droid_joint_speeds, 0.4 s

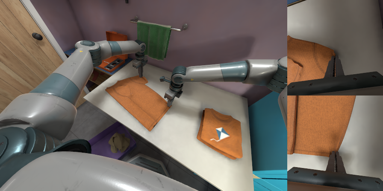R joints 95 18 -111 105 -92 71 22, 549 -30 15, 3 -1 -100, 91 -41 3, 4. L joints 89 27 -103 58 95 -77 -83, 777 260 21, 2 -1 -100, 91 -41 2, 4. Torso joints 631. Base. Head 18 50. Camera 130 24 571, 61 20 -77, 31 -95 0

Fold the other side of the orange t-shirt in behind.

[0.05, -0.04, -0.02, 0.11, -0.11, 0.04, 0.18, 0.97, 0.08, 0.18, 0.04, 0.32, -0.06, 0.06, 0.16, 0.97, 0.001, 0.000, 0.000, 0.000, 0.00, 0.00]
